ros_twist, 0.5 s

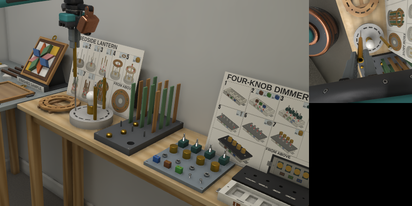R 638 -145 316, 0 0 -100, 98 -18 0, 14. Camera -409 -1043 619, 83 42 -36, 47 -88 7

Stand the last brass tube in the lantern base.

twist: {linear: {x: 0.000, y: -0.003, z: -0.122}, angular: {x: 0.02, y: 0.00, z: 0.00}}
gripper: {position: 0.009}
